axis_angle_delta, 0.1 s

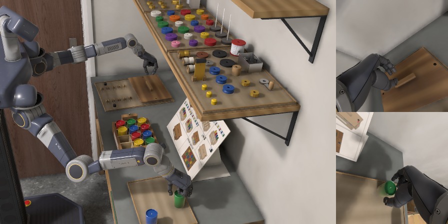R 640 -506 896, 0 0 -100, 95 -30 0, 37, tips 15 11 124, 15 82 126, 6 44 74, -10 40 66, -21 39 60. L 710 420 949, 0 0 -100, -100 -9 0, 16, tips 15 -32 124, 23 -63 125, 6 -62 125, -10 -40 66, -21 -39 60. Base. Camera 269 -1533 2026, 23 80 -56, 97 -24 5

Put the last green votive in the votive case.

right position: 0.0 -0.1 -0.3; rotation: -0.69 0.72 0.00 0.5; gripper: 3.2; thumb: 0.0 0.3 0.0; index: 0.0 -0.5 0.0; middle: 0.0 0.0 0.0; ring: 0.0 0.0 -0.1; little: 0.0 0.0 -0.1
left gripper: 1.6; thumb: 0.0 -0.1 0.0; index: 0.0 0.0 0.0; middle: 0.0 0.1 0.0; little: 0.0 0.0 0.0
base: 0.0 0.0 0.0
